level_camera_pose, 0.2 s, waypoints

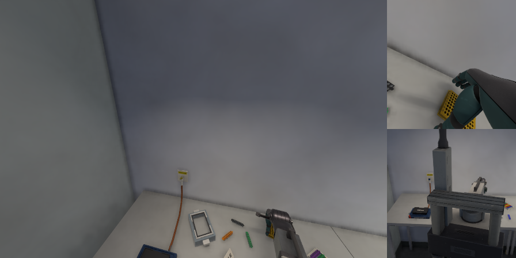R 447 801 540, -2 100 2, 50 -1 87, 93, tips 15 -11 122, 21 104 118, 4 105 123, -12 106 119, -28 102 98. Base. Camera 877, 0 34 94, 100 0 0
R612700385498600502550499587093t500500500i500500500m500500500r500500500l500500500 B500500500

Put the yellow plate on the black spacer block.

R623703383499600502552499585093
